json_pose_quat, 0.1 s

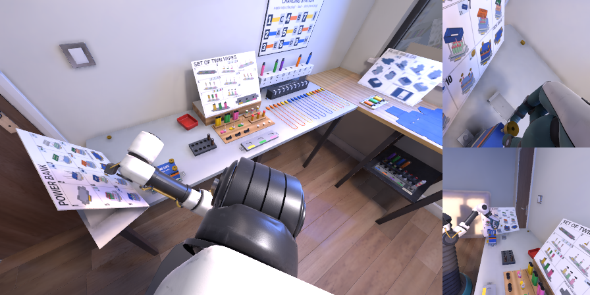R 431 -320 114, 0 -1 -100, 91 -41 1, 8, tips 16 31 125, 16 62 125, 6 45 62, -10 43 56, -22 42 51. Base. Head -69 47. Camera 37 -78 647, 22 -63 -74, -93 -36 3
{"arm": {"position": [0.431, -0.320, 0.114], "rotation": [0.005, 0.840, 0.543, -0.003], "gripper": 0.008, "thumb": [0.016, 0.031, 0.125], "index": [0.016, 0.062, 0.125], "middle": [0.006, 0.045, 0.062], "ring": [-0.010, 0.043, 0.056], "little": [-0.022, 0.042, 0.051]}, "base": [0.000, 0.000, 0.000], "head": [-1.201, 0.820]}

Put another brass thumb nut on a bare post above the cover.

{"arm": {"position": [0.433, -0.316, 0.113], "gripper": 0.000, "thumb": [0.017, 0.044, 0.121], "index": [0.018, 0.047, 0.120]}}
